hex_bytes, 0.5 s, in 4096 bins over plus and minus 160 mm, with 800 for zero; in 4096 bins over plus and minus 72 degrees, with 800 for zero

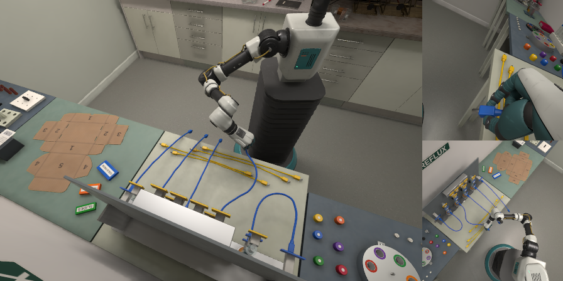R 148 781 519, 21 97 11, 84 -12 -52, 1, tips 13 35 124, 17 59 125, 7 43 65, -10 41 58, -21 41 53. Base. Camera 1679, -3 82 57, 100 4 0

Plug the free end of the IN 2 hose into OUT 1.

69DBC955A6EB7F4B46FFF7F880D7F38047F37FA8008077ED7F580F7F07F98087F4800800800
